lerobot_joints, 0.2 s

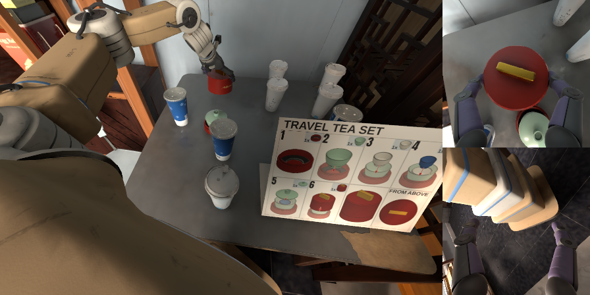R joints 11 65 -30 111 -79 11 150, 173 -283 723, -28 60 -75, 75 -35 -56, 126, tips 0 -74 146, 0 74 147. L joints 99 49 -92 66 -61 -15 -154, 617 475 925, 59 14 -80, 22 -97 0, 104, tips 0 61 147, 0 -60 147. Torso joints 424. Base. Camera 88 47 1287, 49 39 -78, 62 -78 0
{"right_j1.pos": 10.9, "right_j2.pos": 65.0, "right_j3.pos": -30.1, "right_j4.pos": 111.0, "right_j5.pos": -78.6, "right_j6.pos": 10.9, "right_j7.pos": 149.5, "right_grip.pos": 100, "right_thumb_x.pos": 0.0, "right_thumb_y.pos": -74.4, "right_thumb_z.pos": 146.1, "right_index_x.pos": 0.0, "right_index_y.pos": 73.7, "right_index_z.pos": 146.7, "left_j1.pos": 98.5, "left_j2.pos": 49.3, "left_j3.pos": -92.0, "left_j4.pos": 66.3, "left_j5.pos": -60.7, "left_j6.pos": -15.4, "left_j7.pos": -154.1, "left_grip.pos": 83, "left_thumb_x.pos": 0.0, "left_thumb_y.pos": 60.7, "left_thumb_z.pos": 146.6, "left_index_x.pos": 0.0, "left_index_y.pos": -60.3, "left_index_z.pos": 147.4, "t1.pos": 424.3, "forward.pos": 0.0, "left.pos": 0.0, "turn_left.pos": 0.0}

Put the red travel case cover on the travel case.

{"right_j1.pos": 11.0, "right_j2.pos": 65.0, "right_j3.pos": -30.2, "right_j4.pos": 111.0, "right_j5.pos": -78.7, "right_j6.pos": 10.8, "right_j7.pos": 149.6, "right_grip.pos": 100, "right_thumb_x.pos": 0.0, "right_thumb_y.pos": -74.4, "right_thumb_z.pos": 146.1, "right_index_x.pos": 0.0, "right_index_y.pos": 73.6, "right_index_z.pos": 146.8, "left_j1.pos": 97.5, "left_j2.pos": 54.6, "left_j3.pos": -90.9, "left_j4.pos": 77.7, "left_j5.pos": -58.4, "left_j6.pos": -14.7, "left_j7.pos": -156.5, "left_grip.pos": 71, "left_thumb_x.pos": 0.0, "left_thumb_y.pos": 23.7, "left_thumb_z.pos": 144.5, "left_index_x.pos": 0.0, "left_index_y.pos": -4.3, "left_index_z.pos": 139.4, "t1.pos": 424.3, "forward.pos": 0.0, "left.pos": 0.0, "turn_left.pos": 0.0}
